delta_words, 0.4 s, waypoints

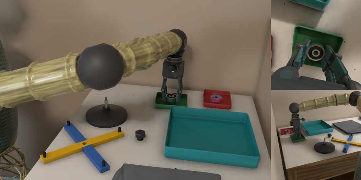R 152 574 1125, 0 100 0, -98 0 20, 42. Base. Camera 614, 0 44 90, 100 -1 0

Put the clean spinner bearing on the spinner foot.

R left 27 up 65 near 10 cw 1 close 13 B500500500
